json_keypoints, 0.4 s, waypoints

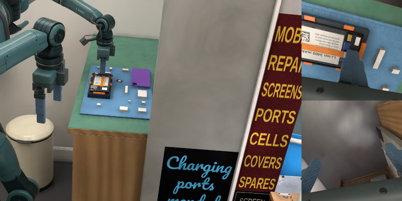R 362 -206 262, 0 0 -100, 0 100 0, 110. L 339 479 52, 0 0 -100, -18 98 0, 0. Base. Camera 729 -1193 880, -9 87 -48, 98 16 10
{"right": {"points": [362.4, -205.6, 381.8, 362.4, -270.5, 261.8, 362.4, -140.5, 261.9]}, "left": {"points": [339.8, 478.6, 171.8, 337.6, 488.6, 51.8, 341.2, 469.0, 51.8]}, "base": [0.0, 0.0, 0.000]}

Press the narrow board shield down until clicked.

{"right": {"points": [362.3, -205.6, 381.8, 362.3, -270.5, 261.8, 362.3, -140.5, 261.9]}, "left": {"points": [340.4, 476.1, 169.5, 338.3, 486.2, 49.5, 341.7, 466.5, 49.4]}, "base": [0.0, -0.1, 0.000]}
